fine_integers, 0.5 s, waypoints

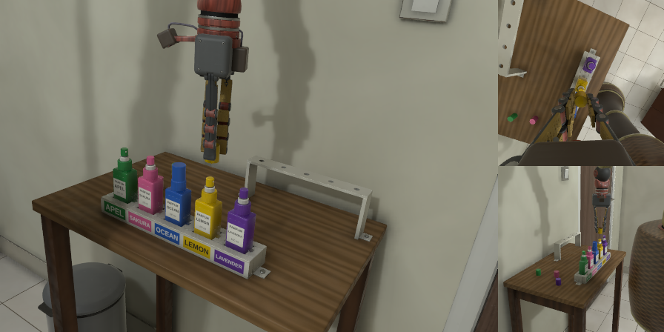R 513 -172 206, 0 0 -100, -76 -64 0, 22. Base. Camera 110 -671 433, 65 66 -38, 73 -68 9
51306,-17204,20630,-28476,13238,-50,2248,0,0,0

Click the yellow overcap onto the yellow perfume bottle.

51179,-17157,16603,-28182,13861,8,1266,-2,2,0
